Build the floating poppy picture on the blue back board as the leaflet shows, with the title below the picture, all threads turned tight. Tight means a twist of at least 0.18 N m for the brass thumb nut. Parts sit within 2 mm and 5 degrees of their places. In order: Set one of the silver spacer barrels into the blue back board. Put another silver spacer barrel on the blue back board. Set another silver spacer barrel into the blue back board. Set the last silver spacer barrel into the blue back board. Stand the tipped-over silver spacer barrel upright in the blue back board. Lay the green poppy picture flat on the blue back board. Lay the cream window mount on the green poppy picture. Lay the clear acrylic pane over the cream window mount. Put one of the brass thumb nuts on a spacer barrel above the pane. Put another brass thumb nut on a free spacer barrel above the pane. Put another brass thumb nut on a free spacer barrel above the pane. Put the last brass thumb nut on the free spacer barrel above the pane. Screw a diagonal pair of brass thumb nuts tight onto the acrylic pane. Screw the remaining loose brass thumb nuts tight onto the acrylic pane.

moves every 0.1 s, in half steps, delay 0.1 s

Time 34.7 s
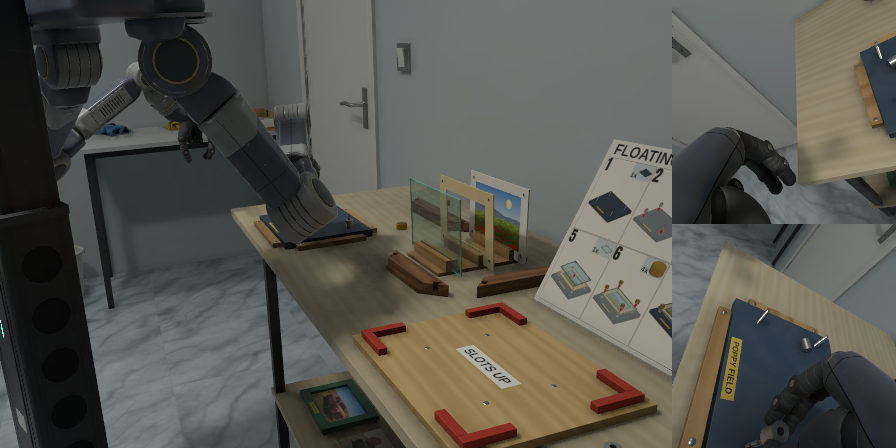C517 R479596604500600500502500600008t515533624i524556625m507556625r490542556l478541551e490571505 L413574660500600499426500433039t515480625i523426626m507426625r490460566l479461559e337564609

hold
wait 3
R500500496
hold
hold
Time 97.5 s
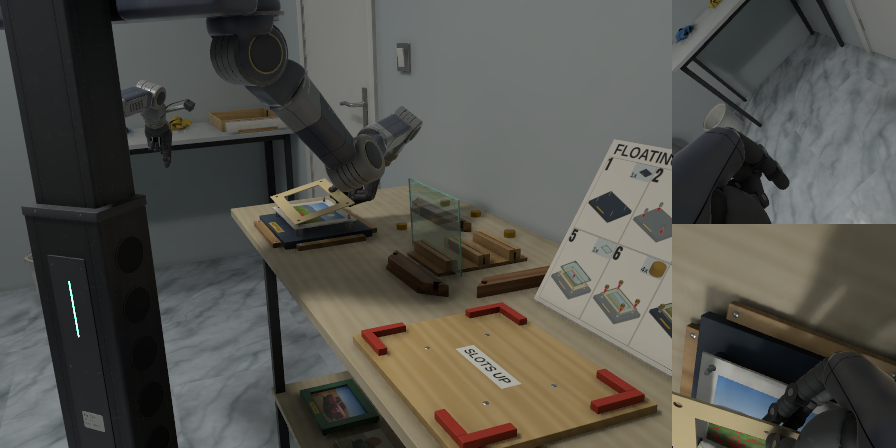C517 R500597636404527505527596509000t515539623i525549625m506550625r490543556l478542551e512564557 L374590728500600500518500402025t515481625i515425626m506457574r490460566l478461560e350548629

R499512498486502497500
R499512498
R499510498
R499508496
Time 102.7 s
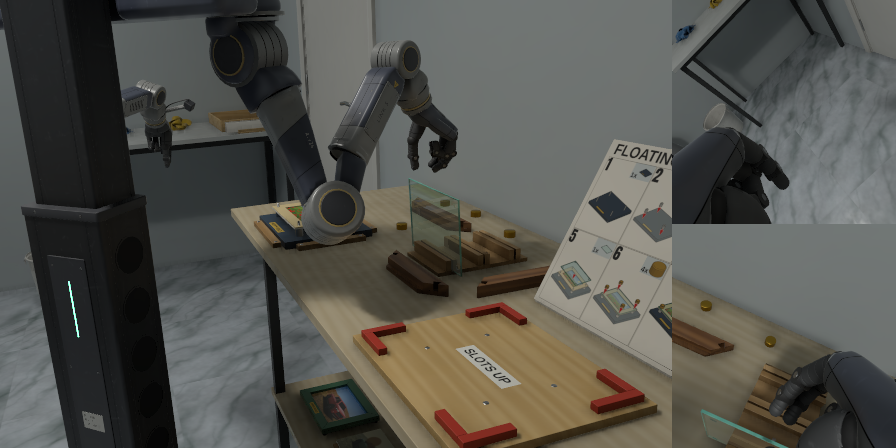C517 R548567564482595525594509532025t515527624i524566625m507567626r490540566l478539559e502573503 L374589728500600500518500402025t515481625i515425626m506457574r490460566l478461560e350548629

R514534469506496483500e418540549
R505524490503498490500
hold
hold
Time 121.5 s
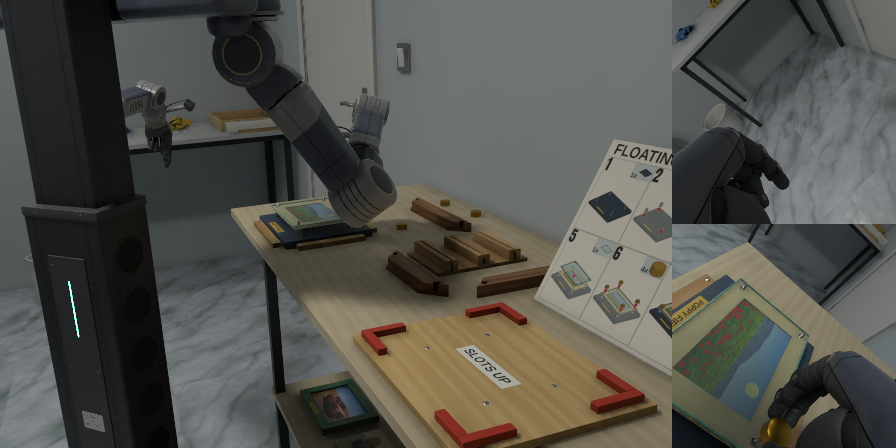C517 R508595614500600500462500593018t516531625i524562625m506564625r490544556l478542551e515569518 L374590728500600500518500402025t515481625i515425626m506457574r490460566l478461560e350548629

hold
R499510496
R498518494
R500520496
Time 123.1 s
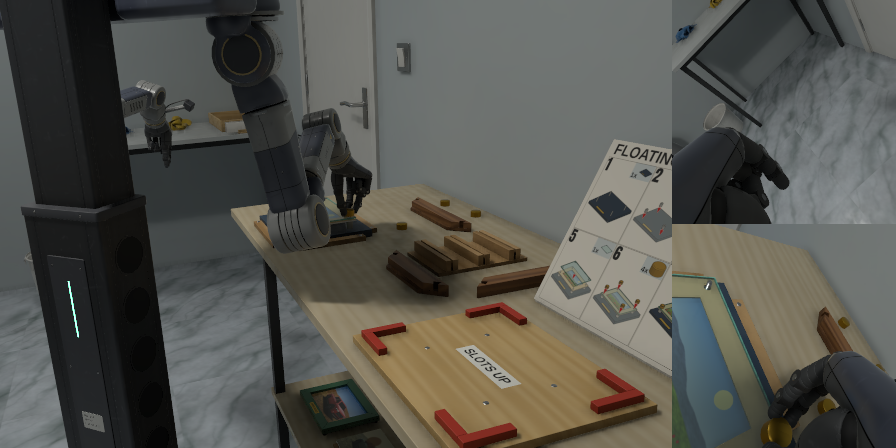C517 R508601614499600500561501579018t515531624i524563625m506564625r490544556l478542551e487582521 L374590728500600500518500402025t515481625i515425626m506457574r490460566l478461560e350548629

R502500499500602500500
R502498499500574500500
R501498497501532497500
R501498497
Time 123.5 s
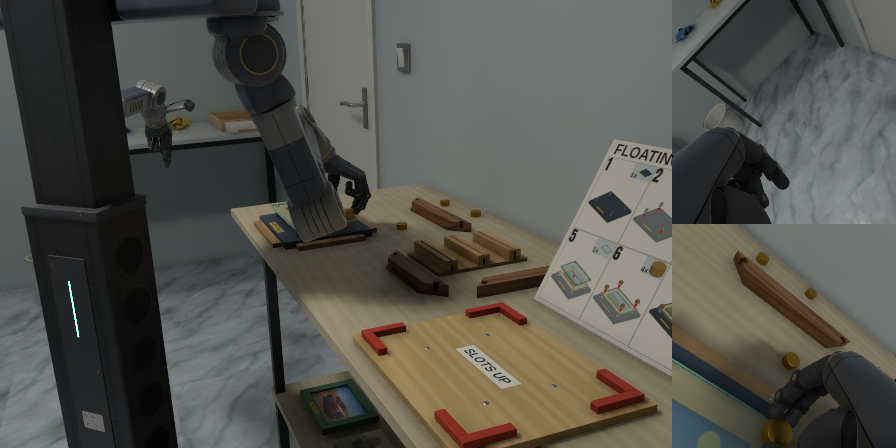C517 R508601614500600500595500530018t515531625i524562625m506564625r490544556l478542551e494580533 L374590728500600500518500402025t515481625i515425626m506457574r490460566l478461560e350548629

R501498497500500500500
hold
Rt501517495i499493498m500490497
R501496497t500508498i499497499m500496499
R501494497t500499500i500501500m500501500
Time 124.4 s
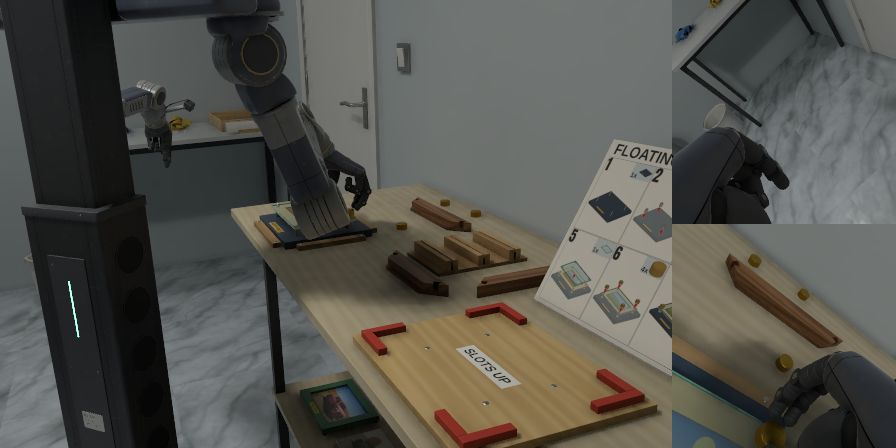C517 R508598614500600500596500529022t515528625i524564625m506566626r490544556l478542551e496580536 L374590728500600500518500402025t515481625i515425626m506457574r490460566l478461560e350548629

R546476514501488497500t500491499i500509500m500508499r500498506l501498505
R576496524503484497500t500493500r500498504l500499503
R591508531503482497500i500503500r500498506l501498505
R594512533503482497500r500499505l501499504
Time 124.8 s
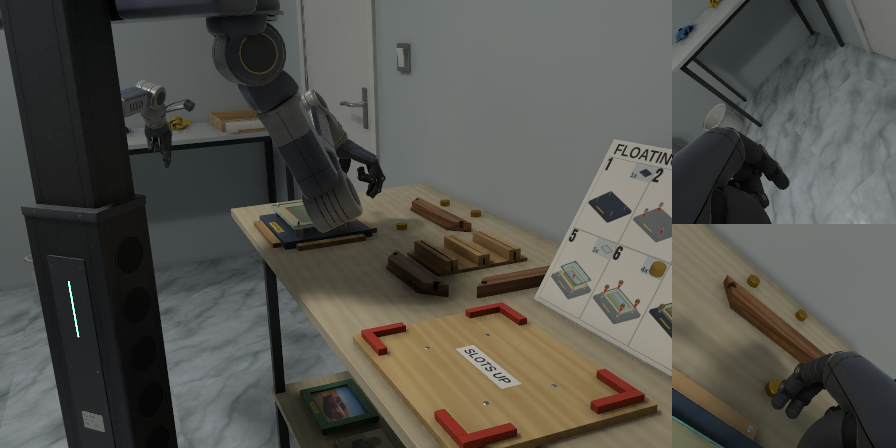C517 R518593618502600501593498537040t515519624i524574625m506575625r490542560l478540555e502577536 L374590728500600500518500402025t515481625i515425626m506457574r490460566l478461560e350548629

R595512530505482496500r500499505l501499504e536482495
R595512530505482496500r500500502e540478498
R594512533505482496500r500500501l500500501e539476502
R594510533504482494500l500500501
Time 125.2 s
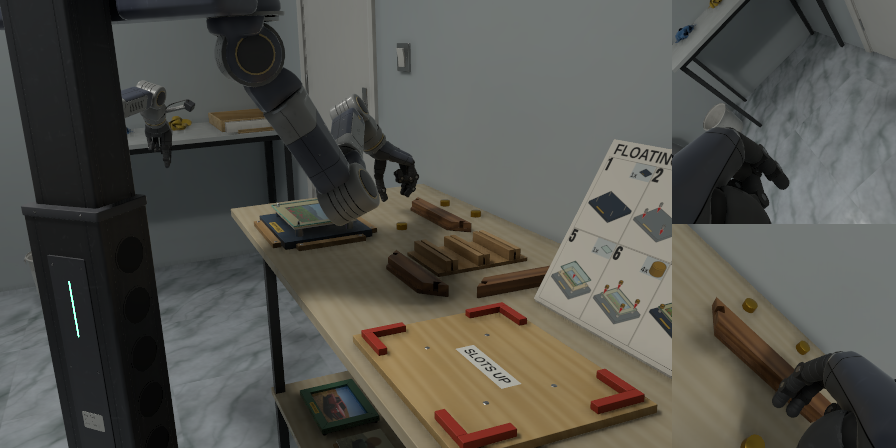C517 R538596625504600503587495550042t515518625i524575625m506575625r490540565l479539559e510573535 L374590728500600500518500402025t515481625i515425626m506457574r490460566l478461560e350548629

R594510533504482494500r500500501
R594512533503482497500
R593512531503482497500
R593512531505482496500
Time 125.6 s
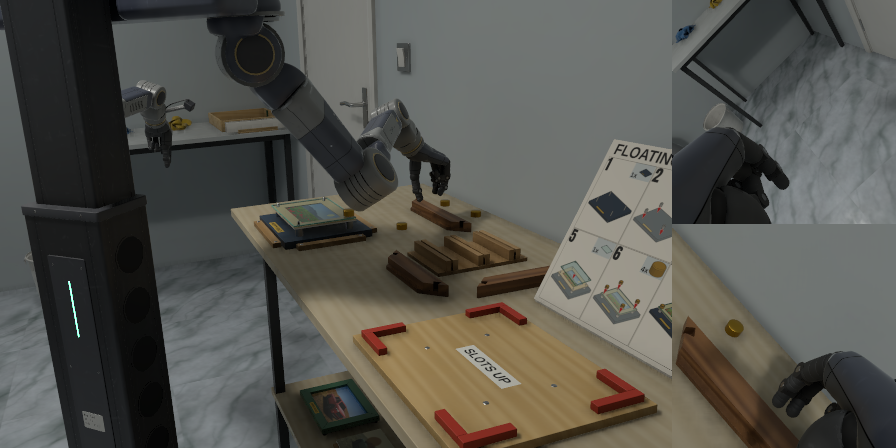C517 R559599633506600506579492561042t515518625i524575625m506575625r490540566l479539560e518566538 L374590728500600500518500402025t515481625i515425626m506457574r490460566l478461560e350548629

R592512533505482496500
R590512534504482494500
R571516524504484494500
R546524514503488497500
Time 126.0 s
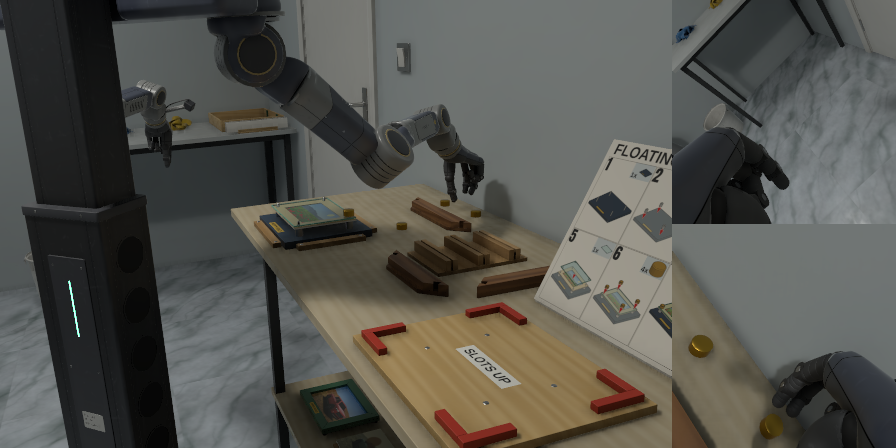C517 R580602640508599509569488571042t515518625i524575625m506575625r490540566l479539560e525557545 L374589728500600500518500402025t515481625i515425626m506457574r490460566l478461560e350548629

R522520507
R506508500502498499500
R499500498
hold
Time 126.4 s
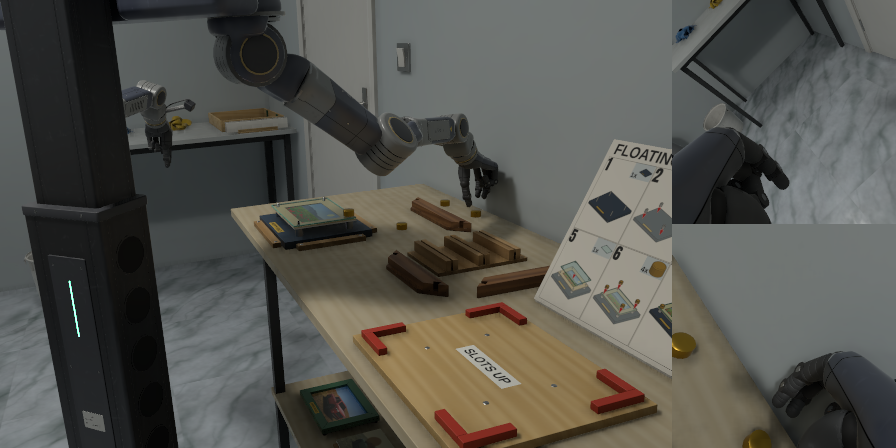C517 R587605643508599510565487575042t515518625i524575625m506575625r490540566l479539560e527554549 L374589728500600500518500402025t515481625i515425626m506457574r490460566l478461560e350548629

Rt500502499i500499500m500499500
R499512496t500506499i500496500m500496500
R500532496t500505500m500496500e498498507
R500538496i500496500m500496500
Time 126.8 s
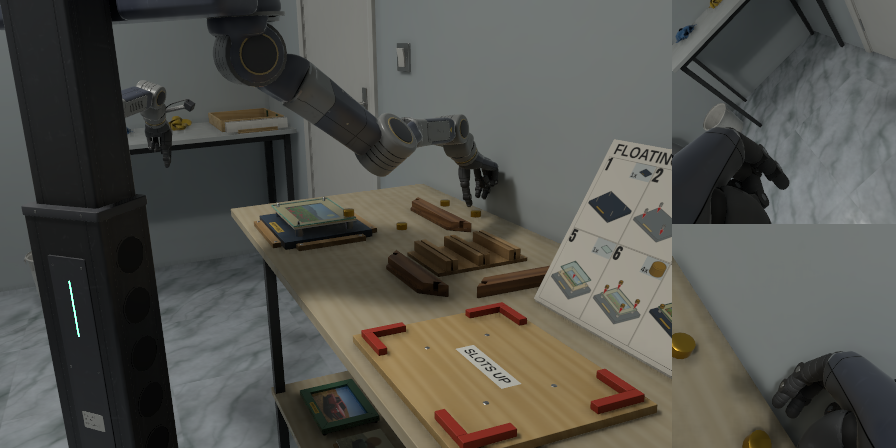C517 R587606643509599511565486575039t515520624i524574625m506574625r490540566l479539560e526554549 L374590728500600500518500402025t515481625i515425626m506457574r490460566l478461560e350548629

R499528496t500501500i499499500m500499500
R497516497
Rt500503499i500499500m500499500
Rt500510498i500495499m500495499r500500497l500500498
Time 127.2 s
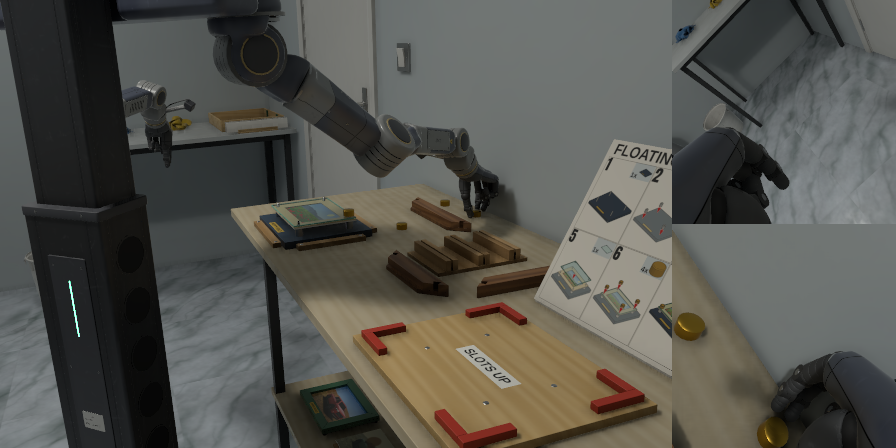C517 R587613642508599511565487575033t515523624i523571625m506571625r490540566l479539560e526555550 L374590728500600500518500402025t515481625i515425626m506457574r490460566l478461560e350548629

Rt501517496i499492499m500492498l501500497
Rt500498500i500501500m500501500r500500501l501500500
R499500498t500499500i500500501m500499500r500500501
Rt500505499i500496499m500496499r500500499l500501499
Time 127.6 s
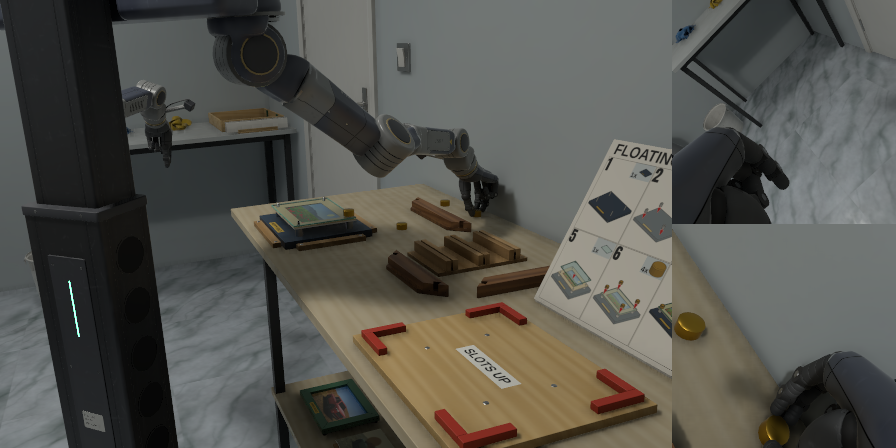C517 R587613642509599511565486575021t516531623i523567625m506567624r490540564l479539558e526555550 L374589728500600500518500402025t515481625i515425626m506457574r490460566l478461560e350548629

Rt501515496i499492498m500492498r500500497l500500497
Ri499493498
Rt501513496i499493498m500493498r500500497l501500498
Rr500500497l501501498
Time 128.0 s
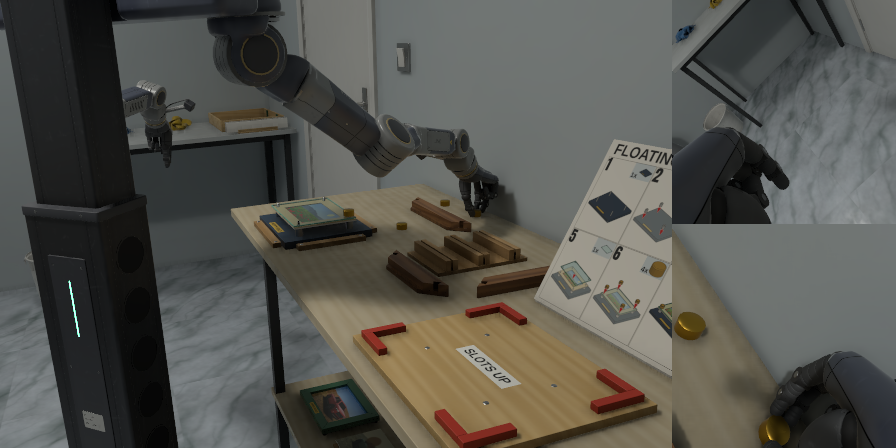C517 R587613642508599511565486575019t516532623i523566625m506565624r490540563l479539556e526555550 L374590728500600500518500402025t515481625i515425626m506457574r490460566l478461560e350548629

Rl501501498
Rt501513497r500500497l500500498
Rt501510498i499494499m499495499l500500498
Rt500508498i500495499m499496499r500501497l500500498
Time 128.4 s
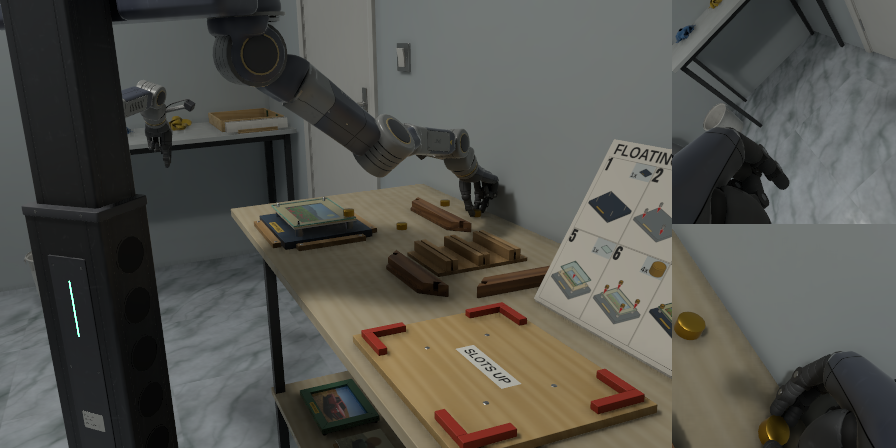C517 R587613642509599511565486575019t516532623i523566624m507565624r490540560l479540554e526555550 L374589728500600500518500402025t515481625i515425626m506457574r490460566l478461560e350548629

hold
Rl500501499
R493482498500498500500t501510497i499494499m500494498r499501499
R485456499500494500500
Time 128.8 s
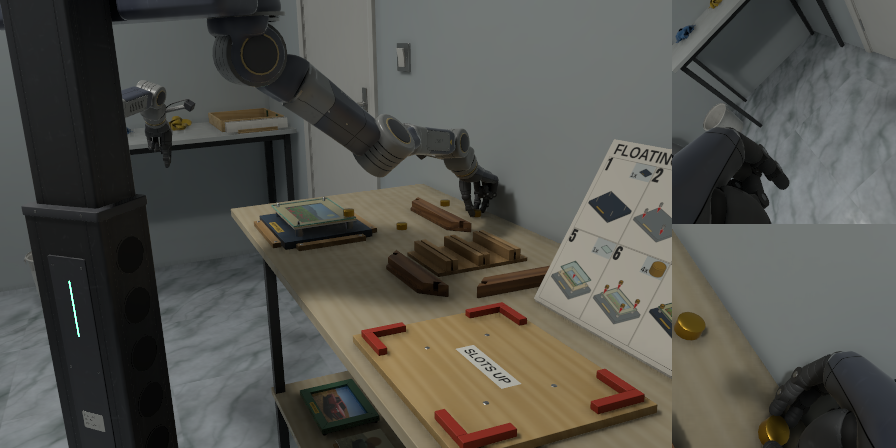C517 R587613642509599511565486575019t515531623i524566625m506565625r491541557l479540552e526554550 L374590728500600500518500402025t515481625i515425626m506457574r490460566l478461560e350548629

R458446503502490499500
R427450506500488500500r500501499l500501499
R407456510500486500500t501512496i499493498m500494498
R402460512500486500500t501514496i499492498m500493498r500501499e490516485
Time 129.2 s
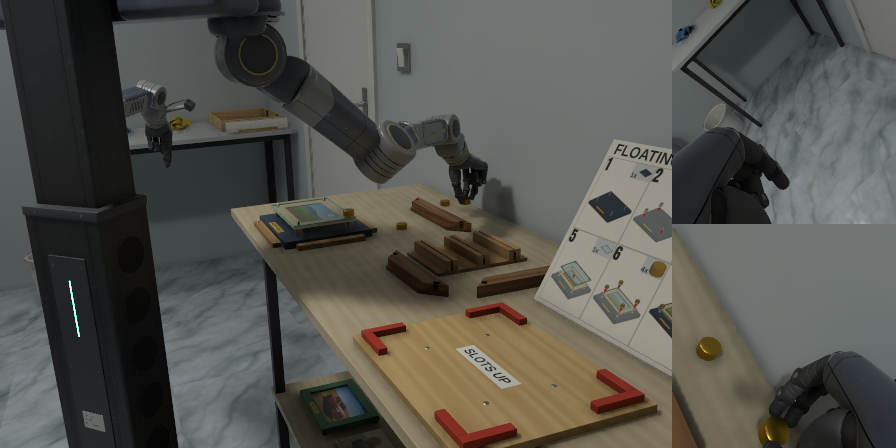C517 R578604643508599511560486579019t516531623i524566625m506565625r490542557l478541551e525557545 L374589728500600500518500402025t515481625i515425626m506457574r490460566l478461560e350548629

R400464513500486500500t501515496e492512490
R400468513500484500500t501515495
R400474513498484501500t501516495i499491498m500492497
R398478513498486501500
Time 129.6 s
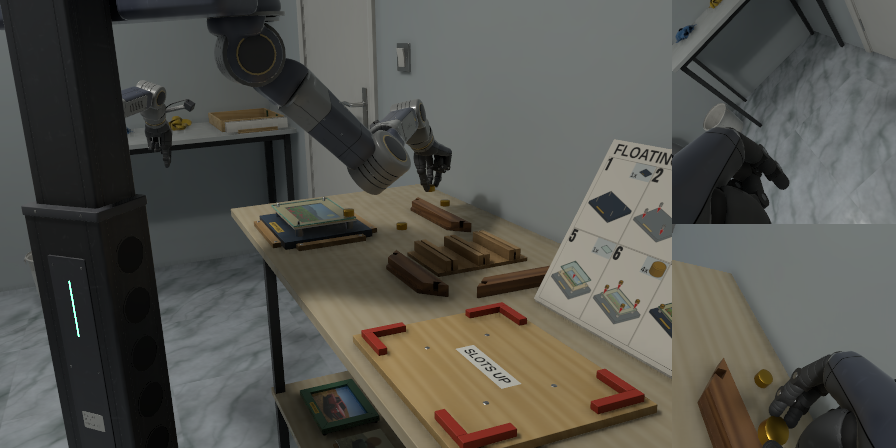C517 R556596647507599513551485585018t516532623i524565625m506564625r490543556l478542551e522561542 L374590728500600500518500402025t515481625i515425626m506457574r490460566l478461560e350548629

R396482514500486500500
R395488512501484502500e486508509
R395492512501484502500e488506513
R395498512500486500500e486508518
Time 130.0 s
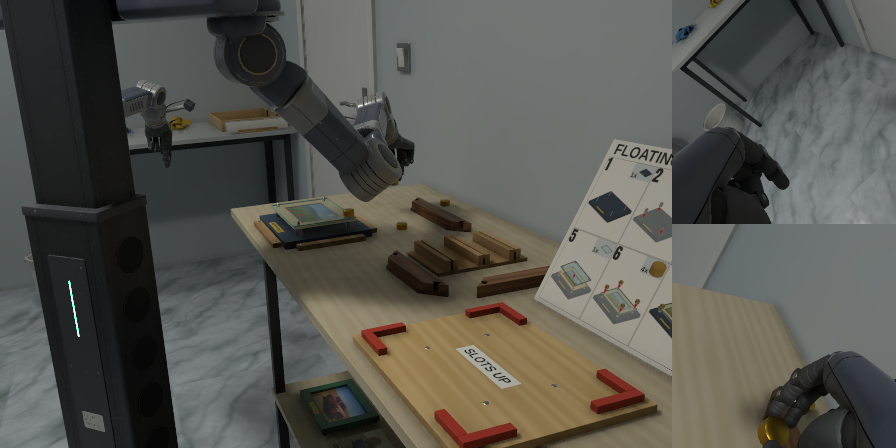C517 R534592650506599513541486590018t516532623i524565625m506564625r490543556l478542551e519564543 L374589728500600500518500402025t515481625i515425626m506457574r490460566l478461560e350548629

R397498512500486500500e483506522
R398496513501486502500e483504524
R397498512501486502500e483502528
R399500511500486500500
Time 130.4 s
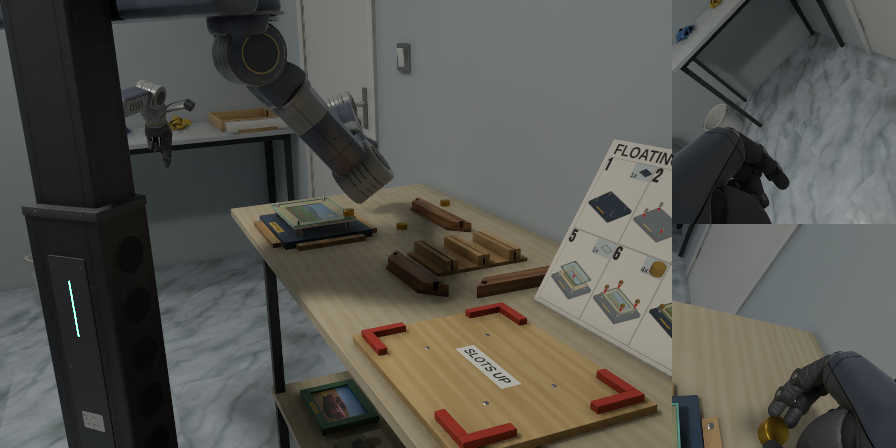C517 R511592654504599514531486594018t516532623i524565625m506564625r490543556l478542551e515566547 L374589728500600500518500402025t515481625i515425626m506457574r490460566l478461560e350548629

R420504509500486500500
R448514505500490500500
R475516501
R493510498501498502500
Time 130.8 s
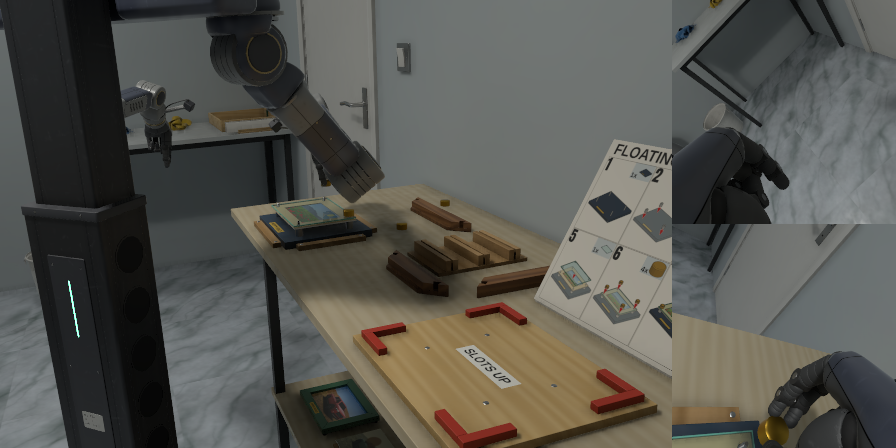C517 R493593656503599514522486597018t516532623i524565625m506564625r490543556l478542551e511567552 L374590728500600500518500402025t515481625i515425626m506457574r490460566l478461560e350548629

hold
hold
hold
hold
R502510495
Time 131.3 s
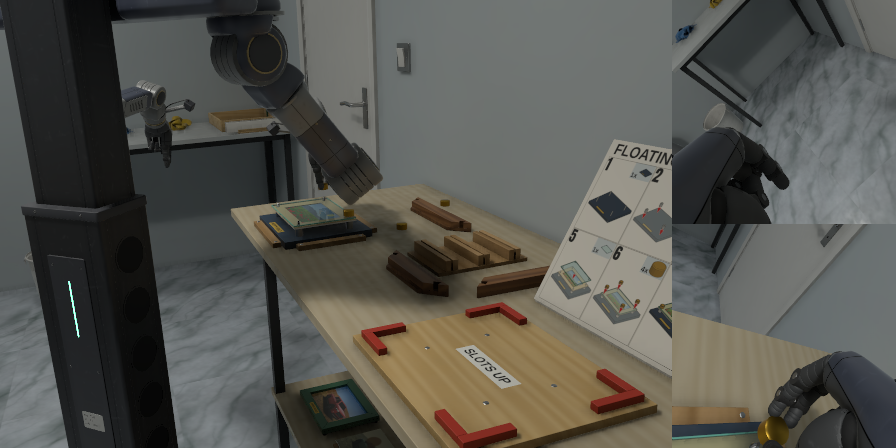C517 R492595656502599514521486597018t516532623i524565625m506564625r490543556l478542551e511568551 L374590728500600500518500402025t515481625i515425626m506457574r490460566l478461560e350548629

R502520495
R502522495499500498500
R501518497
R501514497496500501500
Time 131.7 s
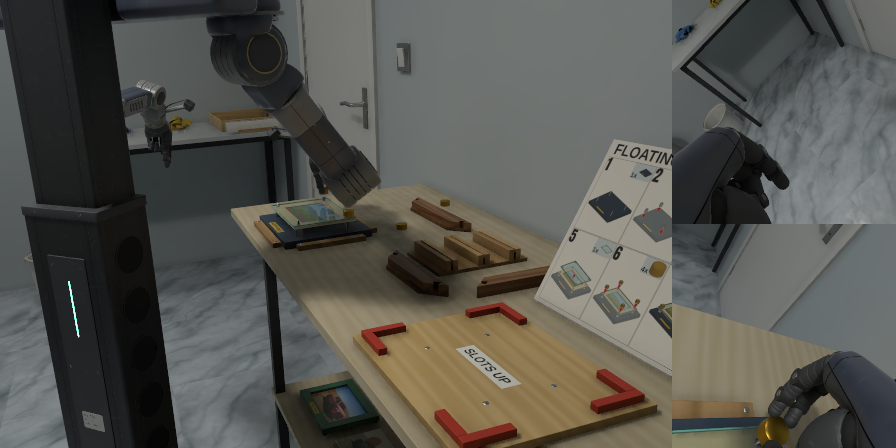C517 R492598656503599514521486597018t516532623i524565625m506564625r490543556l478542551e510569550 L374590728500600500518500402025t515481625i515425626m506457574r490460566l478461560e350548629

R500510500491500504500
R501506502484500502500
R501502502480508503500
R501502502485546506500e490482547
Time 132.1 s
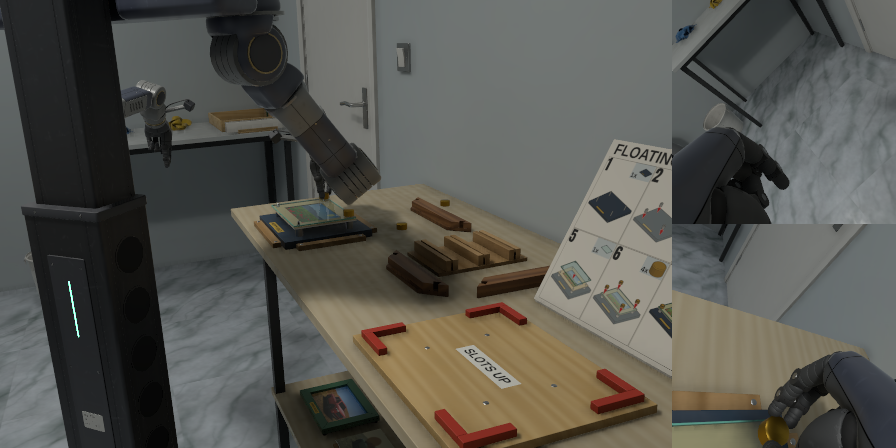C517 R492601656502600506521493598018t516531624i524565625m506564625r490543556l478542551e510567553 L374589728500600500518500402025t515481625i515425626m506457574r490460566l478461560e350548629

R500502500494586502500
R499500498499606498500
R499500498500610500500e444480577
R499500498500610500500
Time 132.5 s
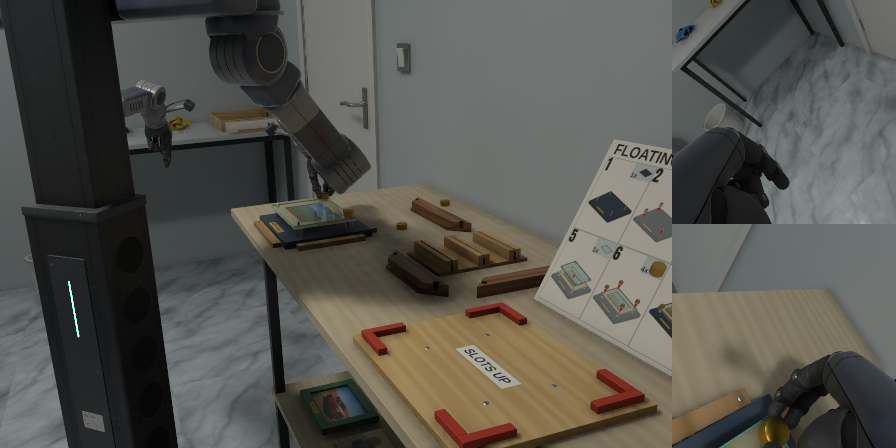C517 R492601656500600500568500573018t515531624i524564625m506563624r490543556l478542551e504565565 L374590728500600500518500402025t515481625i515425626m506457574r490460566l478461560e350548629

R501500497499610498500
R501500497499606498500t502518494i498493498m500494498
R501500497500598500500
R500500496500566500500
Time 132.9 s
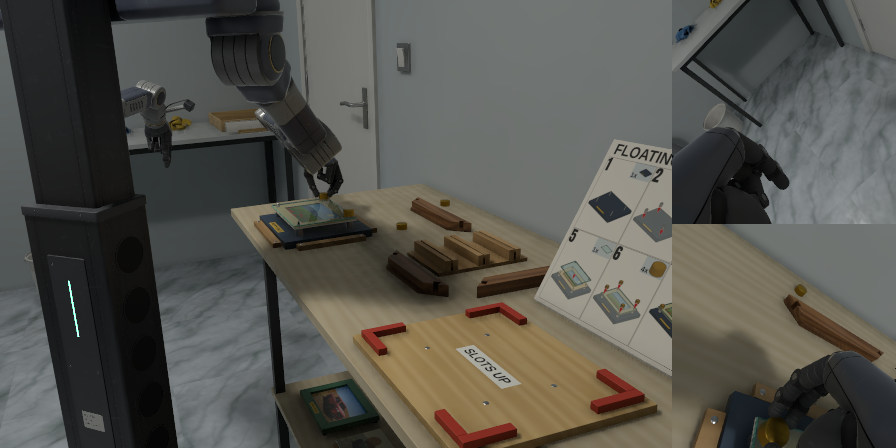C517 R492601657500600500600500500018t514530624i524564625m506563624r490543556l478542551e490557582 L374590728500600500518500402025t515481625i515425626m506457574r490460566l478461560e350548629

R500500496500528500500
hold
hold
R500498496t503516495i498493498 L477498490
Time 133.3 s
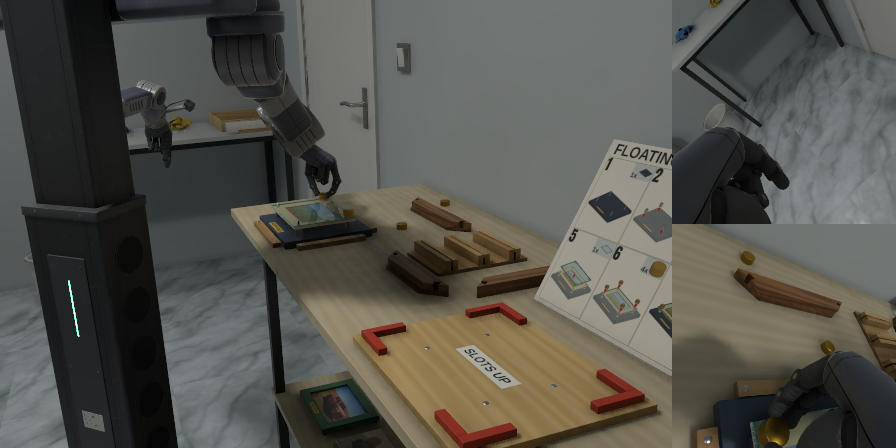C517 R492601657500600500595500469018t514531624i524564625m506564624r490543556l478542551e483551588 L374590728500600500518500402025t515481625i515425626m506457574r490460566l478461560e350548629

R500492496t501507498i499497499m500497499 L450498483
R500482496t499500500i500501500m500501500 L429498478
R500470496500498500500t499498500i500501500m500502500 L419496473
R503462497500488500500t499497500i500502500m500503500e517492500 L415496473
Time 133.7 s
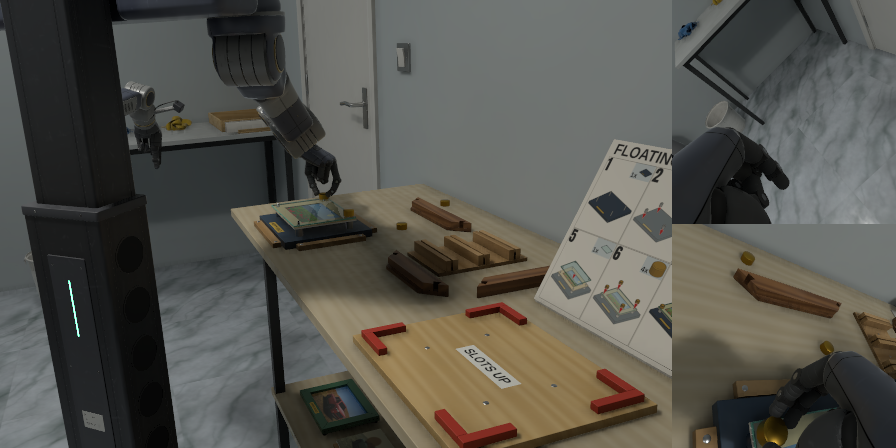C517 R492600657500600500595500470020t515530624i523566625m506564625r490543556l478542551e483551588 L364590726500600500518500402025t515481625i515425626m506457574r490460566l478461560e345550625

R507468495500476500500t500490500i500508500m500509500r500498502l500499501e529502491 L419498473
R516476492500468500500t500491500i500508500r500498506l501498505 L431498477
R524482489500466500500m500506500r500500505l500498504 L449498483
R527488487501464502500t501496501m500503501r500499504l501497504 L472498489
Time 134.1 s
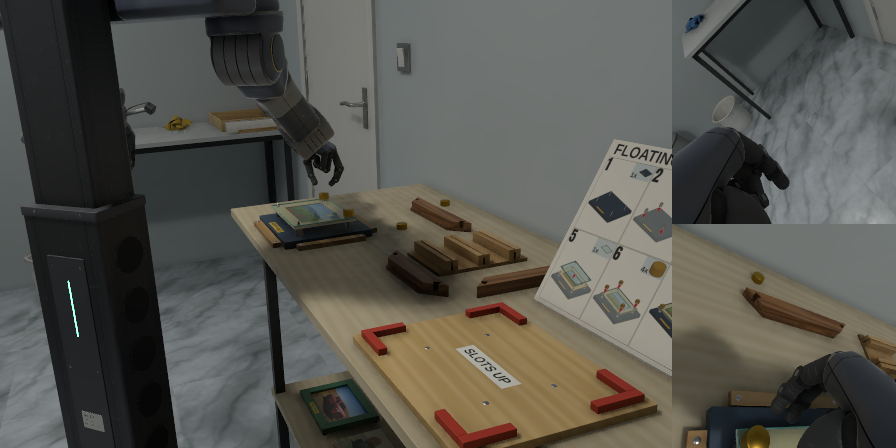C517 R493593656500600500599500485033t514523624i523571625m506571624r490541558l478541552e489552586 L346590721500600500518500402025t515481625i515425626m506457574r490460566l478461560e337552619

R530494484501464502500r500500502l500499504
R532496483500464500500r500500502
R532496483500464500500r500500502l500501503
R530496484500464500500r500500502l501500502
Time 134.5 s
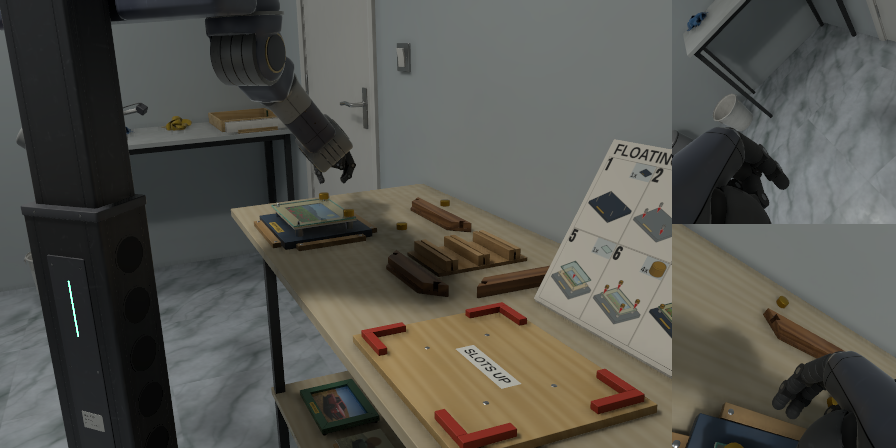C517 R499591653500600500599500513040t515519625i523574625m506574625r490541562l478539558e498557577 L343590720500600500518500402025t515481625i515425626m506457574r490460566l478461560e336553617

R530496484500464500500r500500502
R530496484502464499500r500500502e535510459
R530496484502464499500
R532496483500464500500
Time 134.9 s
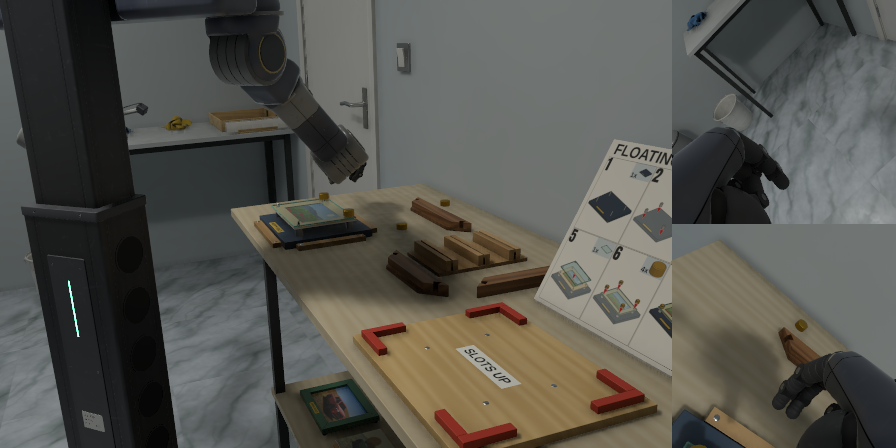C517 R506590650500600500592500540040t515519625i523574625m506574625r490541565l479539560e506561567 L343590720500600500518500402025t515481625i515425626m506457574r490460566l478461560e336552617

R533494485500464500500
R531494486500466500500
R527496486500472500500
R515498490500484500500
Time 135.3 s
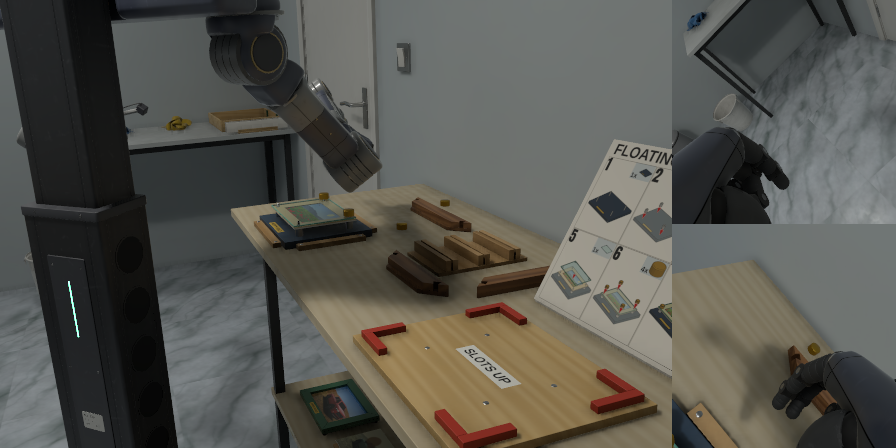C517 R513590647500600500578500563040t515519625i523574625m506574625r490541565l479539560e512564558 L343590720500600500518500402025t515481625i515425626m506457574r490460566l478461560e336552617

hold
hold
hold
B500501496
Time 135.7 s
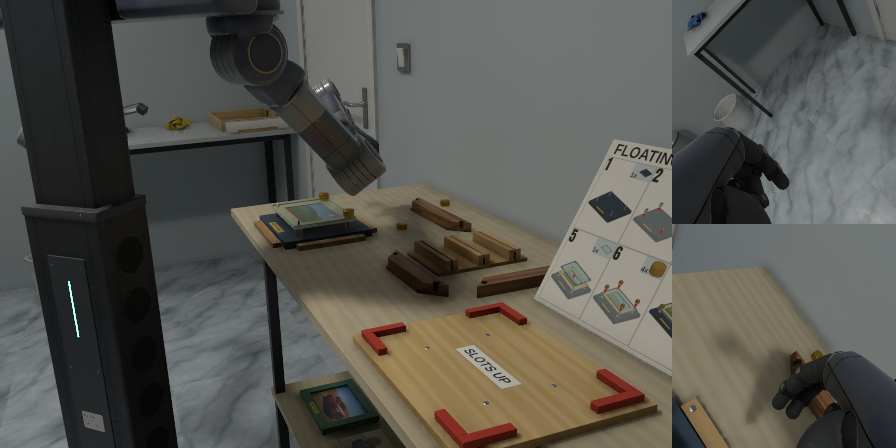C517 R515589646501600500573500568040t515519625i523574625m506574625r490541565l479539560e513564555 L343590720500600500518500402025t515481625i515425626m506457574r490460566l478461560e336552617

B501503488
B501504479
B501506471
B502508464
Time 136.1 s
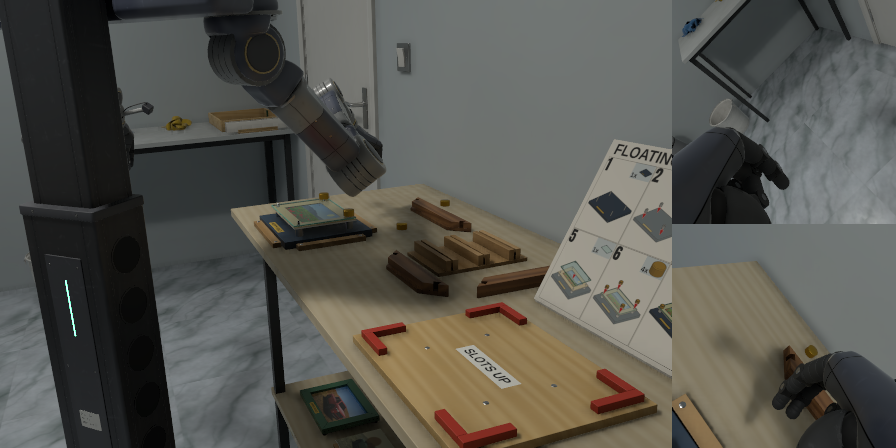C517 R518589643501600500575500566040t515519625i523574625m506574625r490541565l479539560e513564553 L348590723500600500515500401025t515481625i515425626m506457574r490460566l478461560e338552621

B503510456
B503511449
B503512443
B504513437
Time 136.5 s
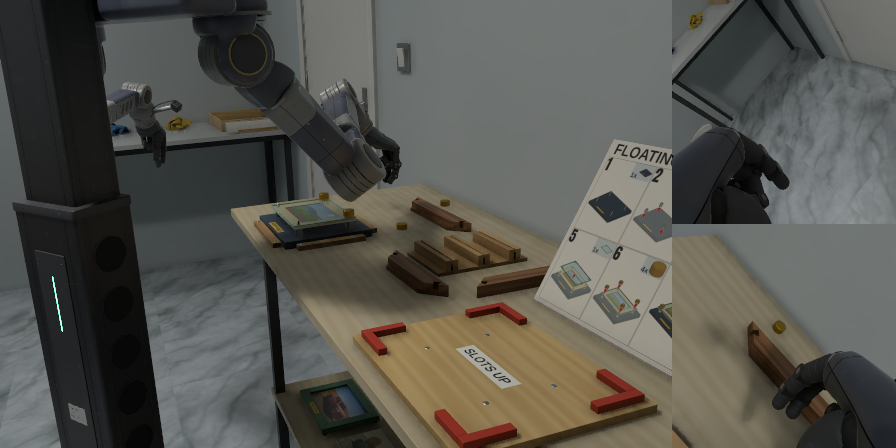C517 R529589632501600500583500555040t515519625i523574625m506574625r490541565l479539560e512564542 L371590733500600500502500400025t515481625i515425626m506457574r490460566l478461560e348552633

B504514432
B505515428
B505515424
B505516421
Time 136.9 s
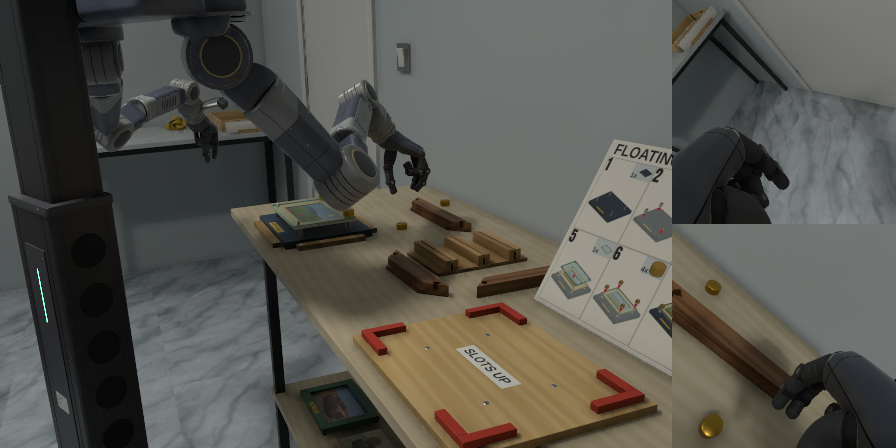C517 R542589610500600500593500537040t515519625i523574625m506574625r490541565l479539560e507564526 L409590741500600500481500402025t515481625i515425626m506457574r490460566l478461560e366552648

B505517420
B505517419
B505517419
B505517420
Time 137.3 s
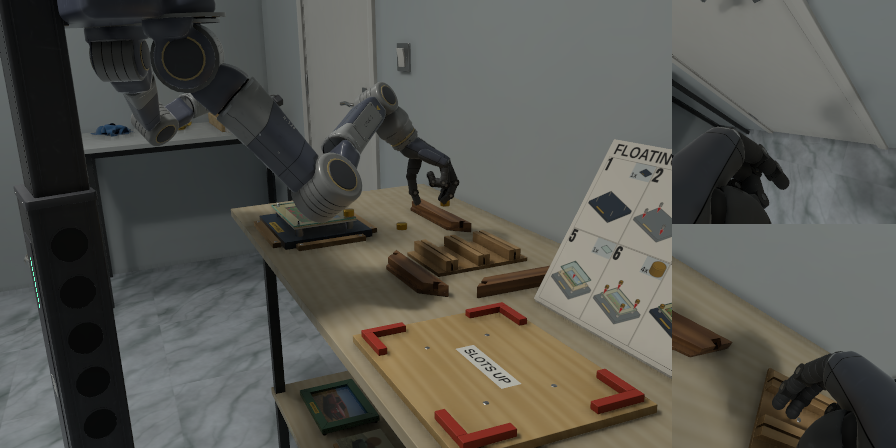C517 R553589582500600500599500513040t515519625i523574625m506574625r490541565l479539560e498564509 L456590741500600500458500409025t515481625i515425626m506457574r490460566l478461560e391552662

B505516422
B505515425
B505515428
B504514432
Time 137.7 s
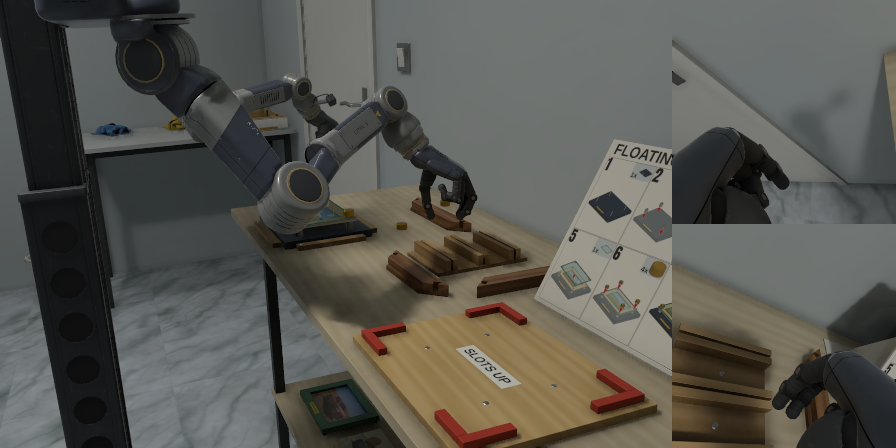C517 R556589552500600500599500489040t515519625i523574625m506574625r490541565l479539560e485564494 L500590730500600500437500422025t515481625i515425626m506457574r490460566l478461560e418552669

B503513437
B503512443
B503511449
B503509457
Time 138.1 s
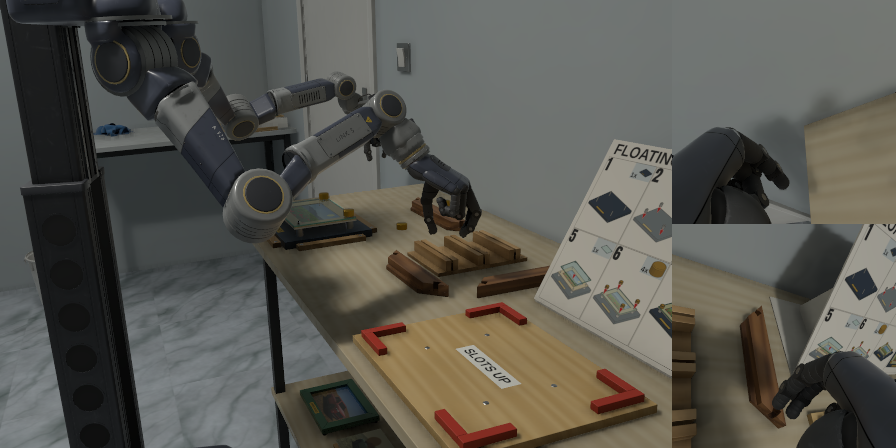C517 R553589528500600500595500470040t515519625i523574625m506574625r490541565l479539560e472564485 L533590714500600500423500436025t515481625i515425626m506457574r490460566l478461560e440552669

B502508464
B502506472
B501504480
B500502488
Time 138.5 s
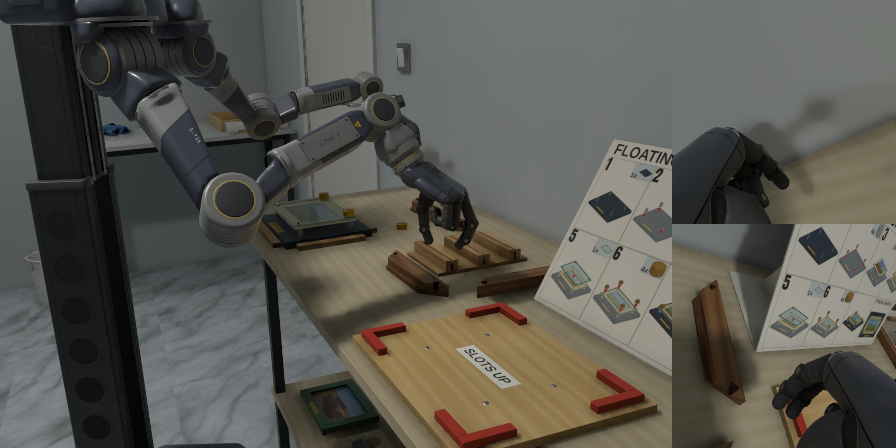C517 R549590514500600500591500459040t515519625i523574625m506574625r490541565l479539560e464564481 L551590701500600500416500445025t515481625i515425626m506457574r490460566l478461560e453552668

hold
hold
hold
hold
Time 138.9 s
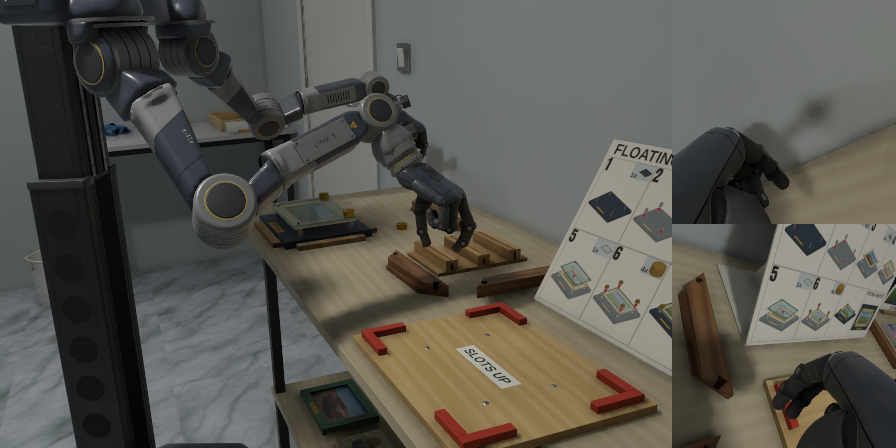C517 R548589512500600500590500457040t515519625i523574625m506574625r490541565l479539560e462564480 L554590698500600500415500447025t515481625i515425626m506457574r490460566l478461560e456552667

hold
hold
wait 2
Lt500505501i501494501m500499506
Lt500515501i502486501m499496524
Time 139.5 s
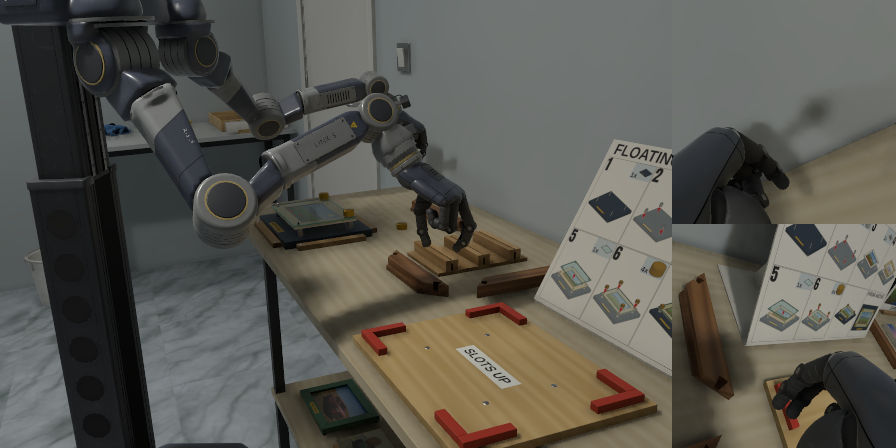C517 R548589512500600499590500457040t515519625i523574625m506574625r490541565l479539560e462564480 L554590699500600500415500447025t515481625i515425626m506457574r490460566l478461560e456552667

Lt500524500i506475500m499465547
Lt500526498i507477499m499441544
Lt500519497m500443526
Li503493498m502468505
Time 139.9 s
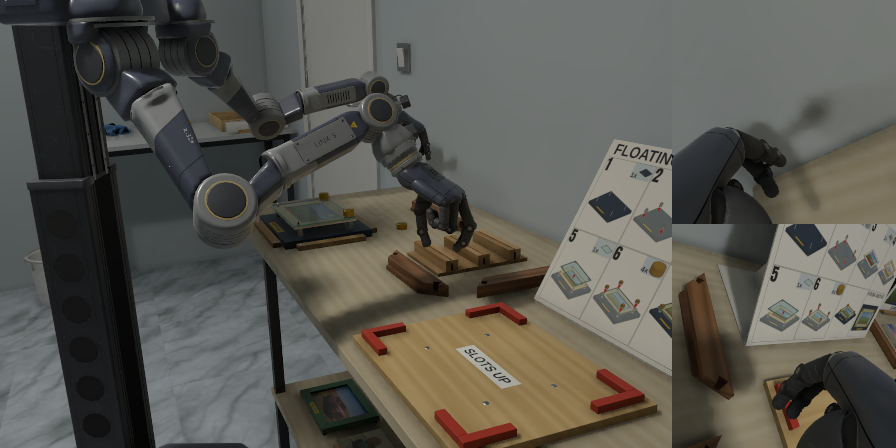C517 R548589512500600499590500457040t515519625i523574625m506574625r490541565l479539560e462564480 L554590699500600500415500447084t515506625i522399626m505416625r490460566l478461560e456552667

Lm501488500
Lm501496500
hold
hold
hold
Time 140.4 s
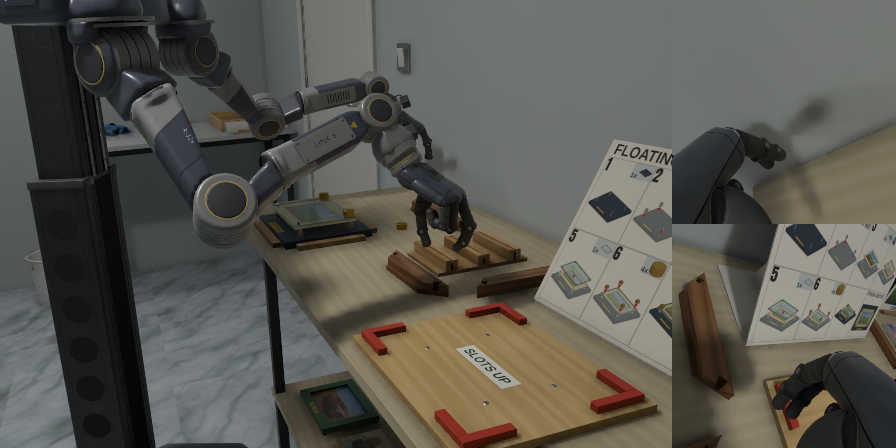C517 R548589512500600499590500457040t515519625i523574625m506574625r490541565l479539560e462564480 L554590699500600500415500447096t515512623i523396625m506394626r490460566l478461560e456552667

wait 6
L513510473500492500500t500491502i500504501m500504500
L532522449500484500500t500483502i500512501m500511500
L546530429500480500500m500511500
L551534420500478500500t500488500m500511500
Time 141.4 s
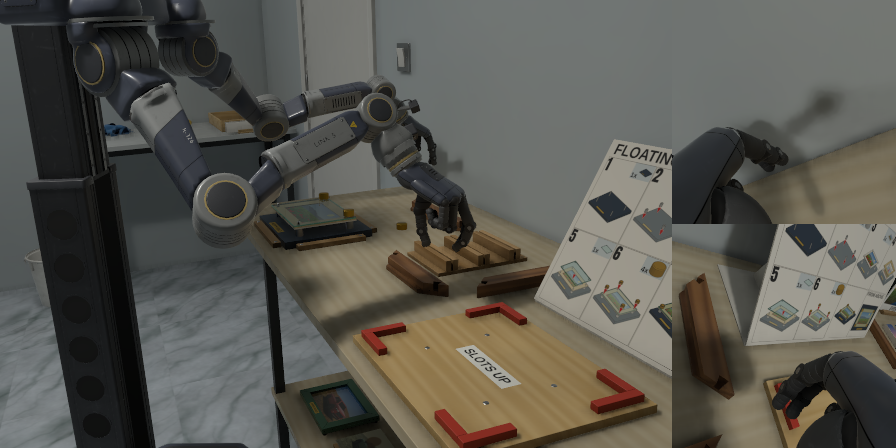C517 R548589512500600499590500457040t515519625i523574625m506574625r490541565l479539560e462564480 L558593692500600500420500441083t515501625i523405627m506401626r490460566l478461560e459553665

L554536417502476499500t500491500i501506499m500511500
L550534423502476499500t500490500i501509500m500512500
L536534443499480498500t500489500i500509500m500512500
L519532467499486498500i500510500m500511500
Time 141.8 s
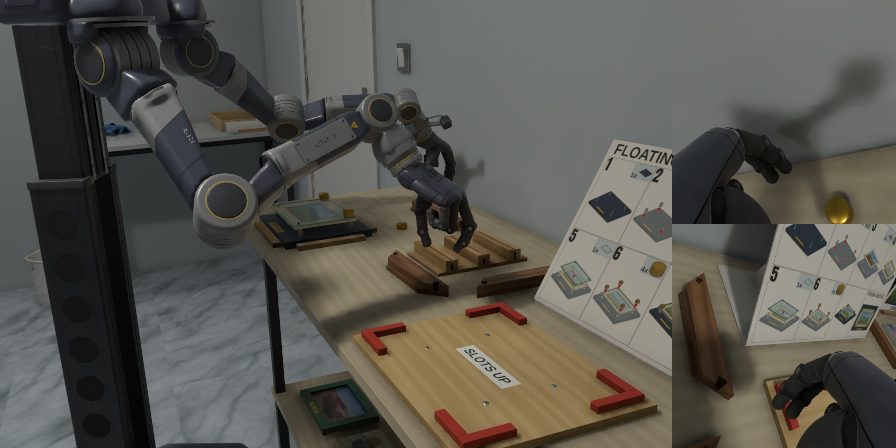C517 R548590512500600499590500457040t515519625i523574625m506574625r490541565l479539560e462564480 L570602674500600500431500428059t515489625i524414626m506415626r490460566l478461560e471552655

L507520484500492500500t500498500i500509500m500505500
Lt500498500i500504500m500504500
Lt500500499i500501499m500502499
Lt501493499i500502499m500505499r500500499l501499499
L497502497t500496500i500506500m500505500r499500500l501500500
